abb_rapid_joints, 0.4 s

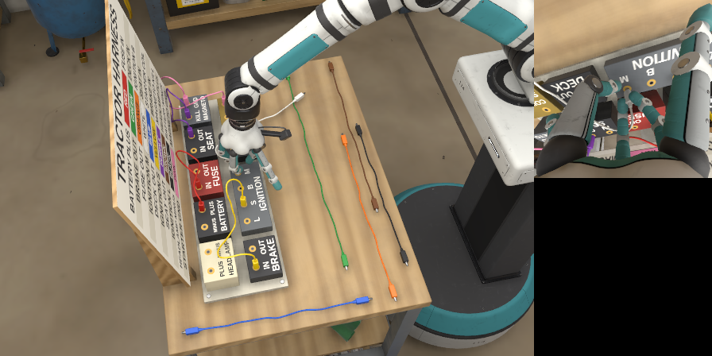R joints 3 46 83 3 46 -25, 703 -27 71, 9 3 -100, 94 34 9, 19, tips 0 -17 146, 109 -35 133, 11 14 146, -11 15 147, -113 -37 129. Torso joints 745. Base. Camera 732 747 1171, -6 -55 -84, -98 18 -5
MoveAbsJ [3.3,46.2,83.0,2.8,45.6,-25.1], vmax, fine, tool0;
g_MoveTo 19.5;
Set_thumb [0.0,-17.5,146.3];
Set_index [108.7,-34.9,133.1];
Set_middle [11.0,13.6,146.4];
Set_ring [-11.0,14.6,146.7];
Set_little [-113.2,-36.6,128.8];
Set_torso [745.2];
Set_base [0.0,0.0,0.0];

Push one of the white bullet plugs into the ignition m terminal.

MoveAbsJ [3.3,46.7,83.0,2.8,45.5,-25.2], vmax, fine, tool0;
g_MoveTo 4.5;
Set_thumb [0.0,-17.8,146.2];
Set_index [112.6,-36.2,129.0];
Set_middle [-6.1,9.4,138.9];
Set_ring [8.0,8.5,137.6];
Set_little [-113.3,-36.6,128.6];
